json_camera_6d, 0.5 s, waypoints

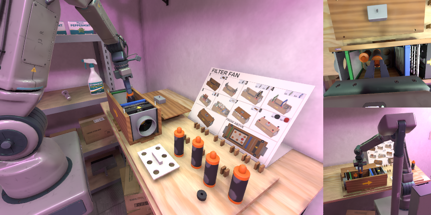R -168 -87 765, 16 86 48, 49 35 -80, 15. Base. Camera 416, -4 -90 -42
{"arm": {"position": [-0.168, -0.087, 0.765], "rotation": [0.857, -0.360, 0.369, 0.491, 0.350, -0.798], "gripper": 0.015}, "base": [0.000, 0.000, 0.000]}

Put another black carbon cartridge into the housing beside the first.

{"arm": {"position": [-0.169, -0.068, 0.773], "rotation": [0.859, -0.340, 0.384, 0.493, 0.346, -0.798], "gripper": 0.000}, "base": [0.000, 0.000, 0.000]}
